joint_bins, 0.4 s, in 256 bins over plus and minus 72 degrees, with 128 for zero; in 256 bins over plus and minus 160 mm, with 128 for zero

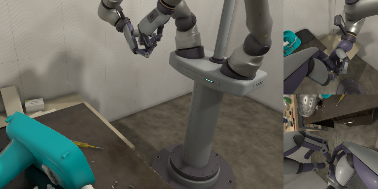R joints -14 45 74 39 76 34, 461 38 1000, -68 74 -4, 40 33 -85, 0, tips 18 42 113, 24 57 114, 6 32 81, -11 28 72. L joints -23 33 76 5 65 7, 490 40 1025, -53 -24 -81, -81 43 40, 17, tips 17 -35 137, 24 -68 138, 6 -68 138, -11 -30 88. Camera 1171 747 1340, -58 -65 -49, -76 65 5

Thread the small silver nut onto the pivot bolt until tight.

128 128 128 128 128 128 0 128 128 128 128 128 128 128 128 128 128 128 128 128 128 128 128 128 128 14 128 123 128 128 133 128 128 134 127 128 128 128
